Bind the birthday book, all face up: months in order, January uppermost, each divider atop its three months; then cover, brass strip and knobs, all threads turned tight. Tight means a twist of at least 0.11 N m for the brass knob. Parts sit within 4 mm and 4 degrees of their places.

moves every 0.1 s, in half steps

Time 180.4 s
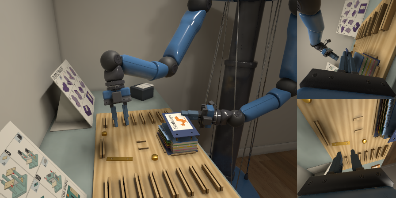C520 R474589411515595474598489518028e520549482 L534595451400496509498599513002e662569474

R498500502
hold
hold
L502502500
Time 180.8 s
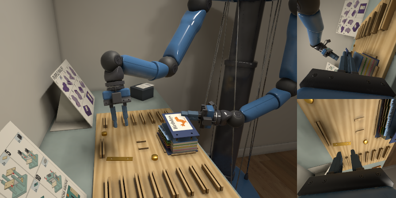C520 R473589411514596474598490518028e520549482 L534595451400496509498599513002e662569474

L502508498
L500510498
L500508500
L500510502
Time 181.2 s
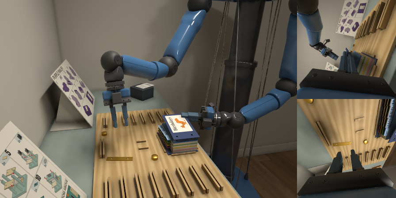C520 R473589411515596474598490518028e520549482 L534597451401496509498599513002e661569474

L500508500
L500504500
hold
hold
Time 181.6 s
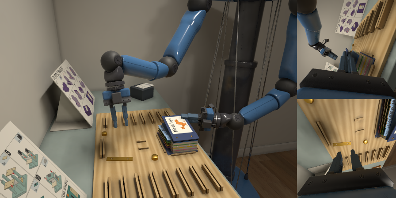C520 R473589411515596474598490518028e520549482 L534599451400496509498599513002e661570473

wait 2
L500502500
hold
L502502500
L502502500
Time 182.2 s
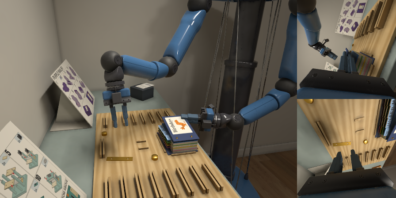C520 R473589411515596474598490518028e520549482 L534599451400496509498599513002e661570473

L500504500
hold
L500502500
hold
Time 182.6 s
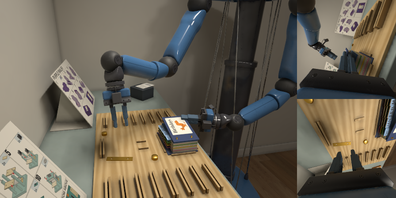C520 R473589411515596474598490518028e520549482 L534600451400496509498599513002e660570473

hold
hold
R500500500500500500503 L500498500500500500514
hold
hold
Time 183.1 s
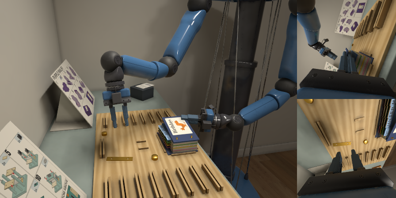C520 R473589411515596474598490518031e520549482 L534600451400496509498599513002e660570473

hold
hold
hold
R500500500501490504500 L500500508
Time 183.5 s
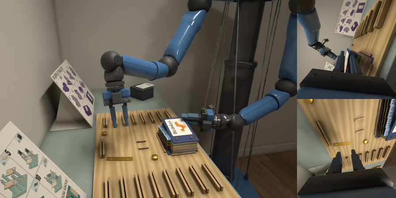C520 R473589411514596475598490519031e520549482 L534600451400496509498599513016e660570473

R498506502502472511500 L499500522
R495510503504450517500 L500498537
R493512505505430524500 L502496546
R493514505505416524500 L512490537
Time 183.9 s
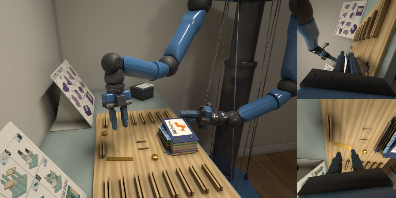C520 R472592412509598484576503565031e520547480 L535599460400497509498599513016e665569474

R493514505508412522500 L527478518
R493512503510412521500 L539468488
R493512503510410519500 L547464453
R493512505511420515500 L550464429
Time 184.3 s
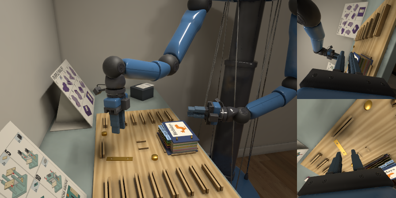C520 R470595413503600495527504596031e520546477 L544593453400497509498599513016e671568477

R493510503510438510500 L550466419
R496508501507460506500 L549468416
R498504502 L547468414
R500500502502498500500 L546466412
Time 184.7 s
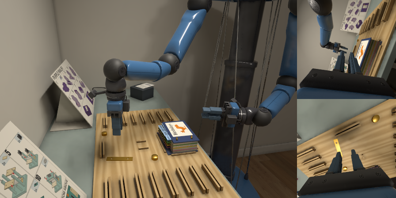C520 R470596413500600500503500600031e520544475 L555586435400497509498599513016e669568484

L548464412500498502500
R500500500500500500500 L544468419
R500500500 L538472430
L525480452500500500500
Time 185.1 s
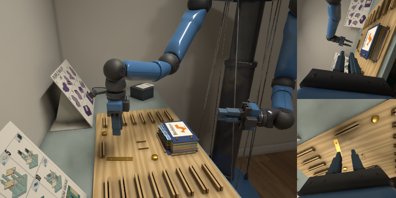C520 R470596413500600500503500600031e520544475 L564579418400496509497599513016e661569483

L511490478
hold
hold
hold
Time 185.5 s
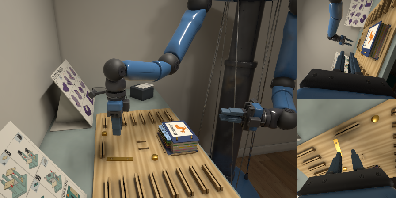C520 R470596413500600500503500600031e520544475 L564579417400496509498599513016e660569482

B502503500
B509508500
B517515500
B521518500
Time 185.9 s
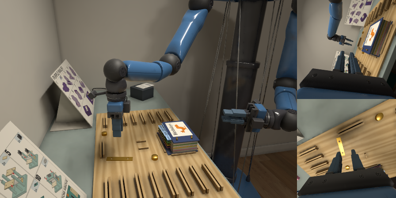C520 R471596408500600499503501600031e521544470 L566578412400497509498599512016e661569477

B519517500
B511510500
hold
hold
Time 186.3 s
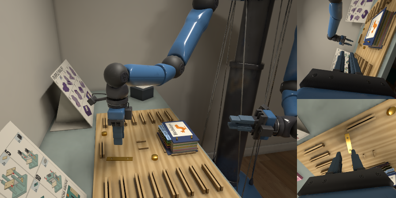C520 R473597400500600501503499600031e523544463 L567579404400496509497599513016e663569469

hold
hold
hold
hold
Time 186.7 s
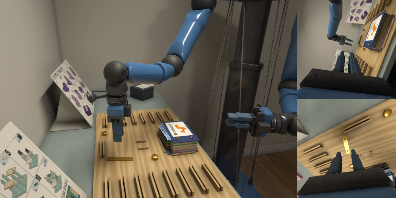C520 R472596402500600500503500600031e523544464 L567579406400496509498599513016e663569471

hold
hold
hold
R499502504
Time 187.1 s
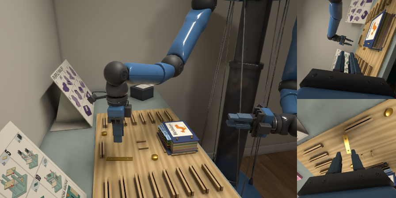C520 R472596402500600500503500600031e523544463 L567579406400496509498599513016e663569470

R500518502
R500536502
R500548502
R499552504
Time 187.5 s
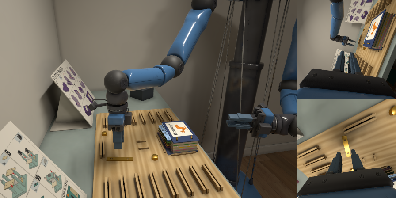C520 R472605402500600500503500600031e523545464 L567579405400496509497599513016e663569470

R499544504
R500534502
R500518500
R500504500
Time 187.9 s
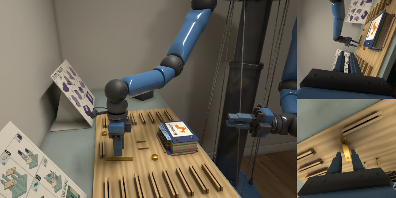C520 R472611403500600500503500600031e523545464 L567579406400496509498599513016e663569470

hold
hold
R502508500500498500500
R502518498500496500500
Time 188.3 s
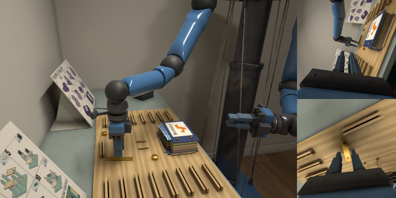C520 R472612403500600500502500600031e523545464 L567579406400496509497599513016e663569470

R500526498
R500526498500498500500
R500524500
R500518500
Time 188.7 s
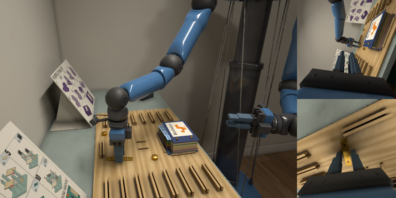C520 R472618402500600500500500600031e522543463 L567579405400496509498599513016e663569470

R500510500
hold
hold
R500500500500500500469
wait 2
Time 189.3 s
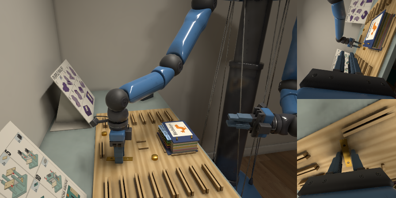C520 R472618402500600500500500600031e522543463 L567579406400496509497599513016e663569470

hold
hold
hold
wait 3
L500498500
